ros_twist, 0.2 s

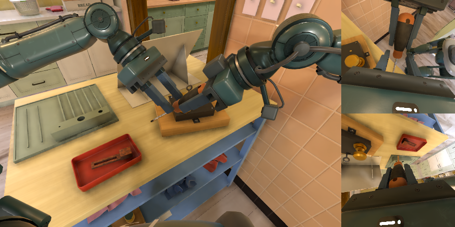R 395 86 242, 4 70 -71, -100 7 1, 33. L 396 125 234, -5 -71 -71, -100 7 -1, 44. Base. Head 19 42. Camera 108 28 468, 70 25 -67, 33 -94 0

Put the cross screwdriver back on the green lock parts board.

right_twist: {linear: {x: 0.000, y: 0.000, z: 0.000}, angular: {x: 0.00, y: 0.00, z: 0.00}}
right_gripper: {position: 0.000}
left_twist: {linear: {x: -0.004, y: -0.026, z: -0.026}, angular: {x: 0.00, y: 0.00, z: 0.00}}
left_gripper: {position: 0.044}
cmd_vel: {linear: {x: 0.000, y: 0.000}, angular: {z: 0.00}}
head: {pan: 0.00, tilt: 0.00}
